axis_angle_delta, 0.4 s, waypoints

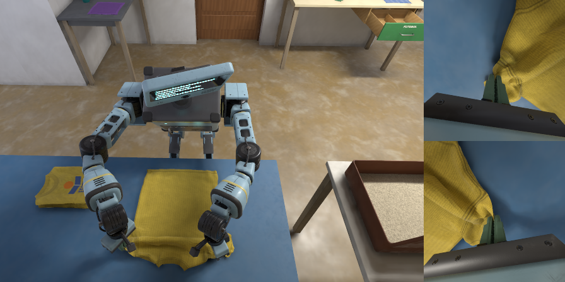R 708 -193 36, 10 -11 -99, 85 -51 15, 3. L 722 168 34, 10 12 -99, -90 -42 -14, 3. Base. Camera 1010 144 1000, -65 -1 -76, -2 100 0

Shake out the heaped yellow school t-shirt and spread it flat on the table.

right position: 1.0 -2.3 -0.8; rotation: 0.60 -0.33 0.73 5.5; gripper: 0.1
left position: 1.0 2.3 -0.7; rotation: -0.56 -0.29 -0.78 5.5; gripper: 0.1
base: -0.1 0.0 0.0
